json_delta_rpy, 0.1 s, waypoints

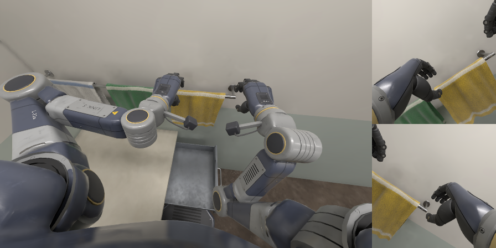R 460 -124 1319, 65 12 -75, 75 11 66, 43, tips 15 17 124, 21 76 125, 4 76 125, -12 77 121, -28 79 110. L 457 90 1319, 65 -9 -75, -75 7 -66, 44, tips 15 -17 124, 21 -76 125, 4 -77 125, -12 -77 122, -28 -79 109. Base. Head 9 54. Camera 105 12 1625, 57 9 -81, 15 -99 0

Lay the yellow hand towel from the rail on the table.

{"right": {"position": {"x": 38.7, "y": 33.5, "z": -27.8}, "rotation": {"roll": 0.3, "pitch": 1.1, "yaw": 0.0}, "thumb": {"thumb_x": 0.2, "thumb_y": 1.1, "thumb_z": 0.0}, "index": {"index_x": -0.1, "index_y": -0.8, "index_z": 0.0}, "middle": {"middle_x": 0.0, "middle_y": -1.3, "middle_z": -0.1}, "ring": {"ring_x": 0.0, "ring_y": -0.3, "ring_z": 0.0}, "little": {"little_x": 0.0, "little_y": -0.2, "little_z": 0.0}}, "left": {"position": {"x": 37.1, "y": 20.3, "z": -28.0}, "rotation": {"roll": -0.3, "pitch": 1.4, "yaw": 0.0}, "thumb": {"thumb_x": -0.4, "thumb_y": -0.5, "thumb_z": 0.0}, "index": {"index_x": 0.0, "index_y": -0.6, "index_z": 0.1}, "middle": {"middle_x": 0.0, "middle_y": -0.6, "middle_z": -0.3}, "ring": {"ring_x": 0.0, "ring_y": -0.2, "ring_z": 0.0}, "little": {"little_x": 0.1, "little_y": -1.5, "little_z": 0.0}}, "head": {"pan": -0.3, "tilt": 0.3}}
